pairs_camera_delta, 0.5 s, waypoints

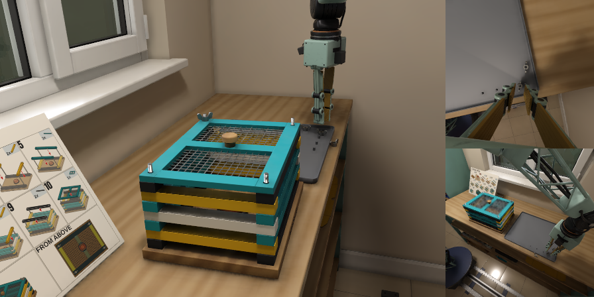R 318 -107 1369, 4 93 36, 66 -30 69, 27. Base. Camera 492, -5 -93 -37

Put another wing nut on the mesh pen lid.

position x=+1 y=+5 z=+3 rotation rx=+0.6 ry=-0.2 rz=-0.4 | base forward=+0 left=+0 turn_left=+0.0
